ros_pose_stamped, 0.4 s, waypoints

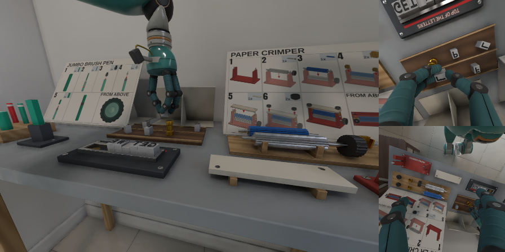R 322 -187 1123, 0 0 -100, 0 100 0, 126, tips 0 -75 146, 12 74 147, -12 74 147. L 544 16 883, 0 0 -100, 68 74 0, 11, tips 0 15 145, 12 -8 144, -12 -18 147. Base. Camera 184 -12 925, 96 -12 -26, -13 -99 0
right_pose: {position: {x: 0.3215, y: -0.1869, z: 1.1233}, orientation: {x: 0.000, y: 1.000, z: 0.001, w: 0.001}}
right_gripper: {position: 0.1261}
right_thumb: {thumb_x: 0.0000, thumb_y: -0.0749, thumb_z: 0.1456}
right_index: {index_x: 0.0115, index_y: 0.0736, index_z: 0.1467}
right_middle: {middle_x: -0.0115, middle_y: 0.0736, middle_z: 0.1467}
left_pose: {position: {x: 0.5443, y: 0.0158, z: 0.8827}, orientation: {x: 0.363, y: 0.932, z: 0.001, w: 0.002}}
left_gripper: {position: 0.0105}
left_thumb: {thumb_x: 0.0000, thumb_y: 0.0146, thumb_z: 0.1449}
left_index: {index_x: 0.0115, index_y: -0.0083, index_z: 0.1445}
left_middle: {middle_x: -0.0115, middle_y: -0.0179, middle_z: 0.1468}
base: {forward: 0.0000, left: 0.0000, turn_left: 0.000}

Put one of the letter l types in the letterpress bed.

right_pose: {position: {x: 0.3214, y: -0.1870, z: 1.1231}, orientation: {x: 0.000, y: 1.000, z: 0.000, w: 0.001}}
left_pose: {position: {x: 0.4854, y: 0.0786, z: 0.8824}, orientation: {x: 0.715, y: 0.699, z: 0.000, w: 0.000}}
left_gripper: {position: 0.0003}
left_thumb: {thumb_x: 0.0000, thumb_y: 0.0073, thumb_z: 0.1421}
left_index: {index_x: 0.0115, index_y: -0.0081, index_z: 0.1445}
left_middle: {middle_x: -0.0115, middle_y: -0.0092, middle_z: 0.1438}
base: {forward: -0.0005, left: 0.0006, turn_left: 0.000}
